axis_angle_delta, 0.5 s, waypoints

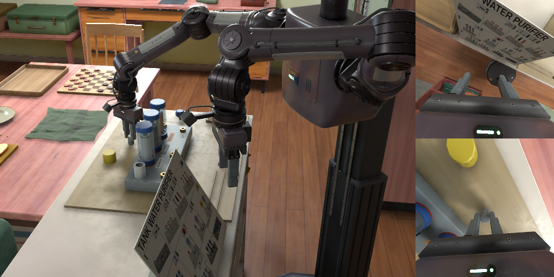R 513 -521 46, 0 1 -100, 50 -87 0, 22. L 468 253 339, 0 0 -100, -17 -99 0, 66. Base. Camera 844 1073 922, -33 -81 -49, -93 37 0

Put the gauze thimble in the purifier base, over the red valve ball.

right position: 0.0 0.4 2.3; rotation: -0.92 -0.38 0.08 0.1; gripper: 1.9
left position: 0.0 0.0 0.0; rotation: -1.00 0.01 0.01 0.1
base: 0.0 0.0 0.0
